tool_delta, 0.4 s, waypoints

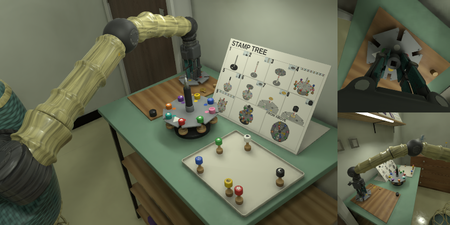R 6 735 1460, 0 100 0, 73 0 -68, 28. Base. Camera 779, -8 54 84, 99 15 0

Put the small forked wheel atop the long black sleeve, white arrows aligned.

R428560393500500455472 B500500500
